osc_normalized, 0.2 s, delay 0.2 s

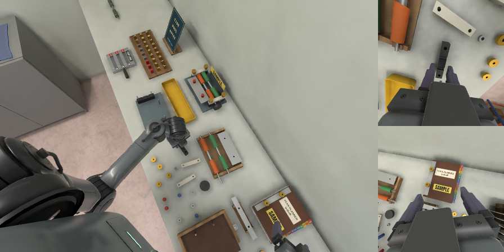R 330 -300 202, 57 0 -82, 0 -100 0, 94. L 354 234 46, 0 0 -100, -98 20 0, 30. Base. Head 42 69. Camera 202 37 902, 27 24 -93, 66 -75 0

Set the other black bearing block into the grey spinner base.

[0.000, 0.000, 0.000, 0.000, 0.000, 0.000, -1.00, -0.002, 0.002, -0.034, 0.000, 0.000, 0.000, 0.36, 0.000, 0.000, 0.000, 0.000, 0.000]
